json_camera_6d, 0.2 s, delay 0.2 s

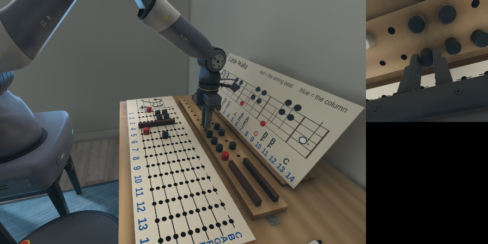R 82 3 691, -1 86 50, 27 49 -83, 20. Base. Camera 383, 1 -86 -50
{"arm": {"position": [0.082, 0.003, 0.691], "rotation": [0.964, -0.122, 0.236, 0.266, 0.487, -0.832], "gripper": 0.020}, "base": [0.000, 0.000, 0.000]}

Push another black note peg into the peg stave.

{"arm": {"position": [0.051, -0.019, 0.666], "rotation": [0.964, -0.120, 0.237, 0.266, 0.487, -0.832], "gripper": 0.000}, "base": [0.000, 0.000, 0.000]}
